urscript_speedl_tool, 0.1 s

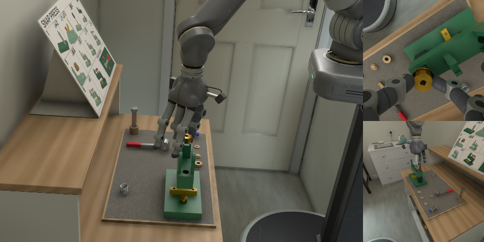R 59 607 1096, 0 100 0, -57 0 -82, 24, tips 0 -26 175, 30 95 176, 0 22 178, -30 94 176. Camera 1546, 3 46 89, 100 -7 0

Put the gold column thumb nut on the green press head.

speedl(in_tool([-0.001, 0.003, 0.030, 0.00, 0.00, 0.00]), a=5)
rq_move(239)
set_thumb([0.000, 0.000, 0.000])
set_index([0.000, 0.000, 0.000])
set_middle([0.000, 0.000, 0.000])
set_ring([0.000, 0.000, 0.000])
